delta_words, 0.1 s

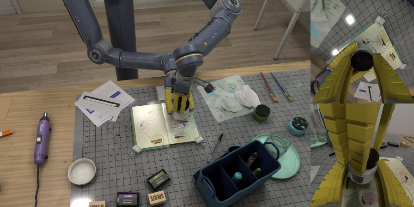R 111 824 610, 16 26 -95, -99 0 -16, 68. L 111 776 615, 0 100 0, -34 0 -94, 56. Camera 891, 0 79 62, 100 -1 0

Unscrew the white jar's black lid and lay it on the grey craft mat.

R right 1 up 1 cw 4 close 14 L right 1 down 1 ccw 14 close 11
